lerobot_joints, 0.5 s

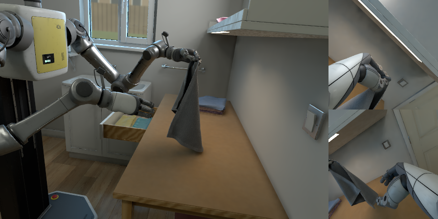R joints 8 37 -29 134 11 -51 102, 566 -129 1091, 33 84 -42, 93 -37 0, 43, tips 14 22 134, 25 80 136, 6 81 135, -12 81 131. L joints 34 19 -14 114 16 -57 99, 745 114 1254, 49 -85 -20, -87 -50 0, 0, tips 17 -43 134, 26 -54 136, 3 -51 135, -12 -51 131. Torso joints 834. Base. Camera 735 -912 1363, -11 94 -33, 99 14 8
{"right_j1.pos": 7.9, "right_j2.pos": 36.8, "right_j3.pos": -28.6, "right_j4.pos": 134.3, "right_j5.pos": 10.9, "right_j6.pos": -50.8, "right_j7.pos": 102.5, "right_grip.pos": 41, "right_thumb_x.pos": 13.8, "right_thumb_y.pos": 21.6, "right_thumb_z.pos": 133.9, "right_index_x.pos": 24.9, "right_index_y.pos": 80.4, "right_index_z.pos": 135.8, "right_middle_x.pos": 6.1, "right_middle_y.pos": 80.7, "right_middle_z.pos": 135.4, "right_ring_x.pos": -11.7, "right_ring_y.pos": 80.7, "right_ring_z.pos": 131.4, "left_j1.pos": 34.3, "left_j2.pos": 19.3, "left_j3.pos": -14.1, "left_j4.pos": 113.6, "left_j5.pos": 16.4, "left_j6.pos": -57.4, "left_j7.pos": 99.0, "left_grip.pos": 0, "left_thumb_x.pos": 17.3, "left_thumb_y.pos": -43.1, "left_thumb_z.pos": 134.4, "left_index_x.pos": 25.9, "left_index_y.pos": -53.9, "left_index_z.pos": 135.6, "left_middle_x.pos": 3.0, "left_middle_y.pos": -51.1, "left_middle_z.pos": 135.3, "left_ring_x.pos": -11.7, "left_ring_y.pos": -51.2, "left_ring_z.pos": 131.1, "t1.pos": 834.4, "forward.pos": 0.0, "left.pos": 0.0, "turn_left.pos": 0.0}

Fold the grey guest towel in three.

{"right_j1.pos": 4.1, "right_j2.pos": 35.1, "right_j3.pos": -29.3, "right_j4.pos": 130.5, "right_j5.pos": 8.7, "right_j6.pos": -44.9, "right_j7.pos": 100.1, "right_grip.pos": 41, "right_thumb_x.pos": 13.9, "right_thumb_y.pos": 21.3, "right_thumb_z.pos": 133.9, "right_index_x.pos": 24.9, "right_index_y.pos": 80.4, "right_index_z.pos": 135.7, "right_middle_x.pos": 6.0, "right_middle_y.pos": 80.7, "right_middle_z.pos": 135.3, "right_ring_x.pos": -11.7, "right_ring_y.pos": 80.8, "right_ring_z.pos": 131.3, "left_j1.pos": 28.5, "left_j2.pos": 19.6, "left_j3.pos": -17.0, "left_j4.pos": 114.9, "left_j5.pos": 14.9, "left_j6.pos": -55.1, "left_j7.pos": 97.4, "left_grip.pos": 0, "left_thumb_x.pos": 21.1, "left_thumb_y.pos": -77.3, "left_thumb_z.pos": 117.6, "left_index_x.pos": 20.2, "left_index_y.pos": -33.9, "left_index_z.pos": 125.9, "left_middle_x.pos": 5.9, "left_middle_y.pos": -41.0, "left_middle_z.pos": 129.5, "left_ring_x.pos": -11.6, "left_ring_y.pos": -52.5, "left_ring_z.pos": 131.3, "t1.pos": 834.5, "forward.pos": 0.1, "left.pos": 0.1, "turn_left.pos": 0.0}
